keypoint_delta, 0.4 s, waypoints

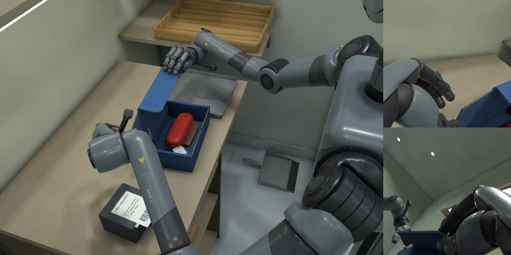R -85 654 960, -46 22 -86, 0 -97 -25, 0, tips 17 39 123, 24 53 124, 6 53 125, -13 52 121. L -209 659 679, 39 68 62, 88 -6 -48, 28, tips 17 -24 124, 26 -69 125, 6 -69 124, -15 -70 121. Base. Camera 880, -3 68 73, 100 4 0

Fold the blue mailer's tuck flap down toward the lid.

R496510501507502497505502498t503525489i499486494m500491496r500497498 L498501502496501502504501497t500500500i500500500m500501499r500500500
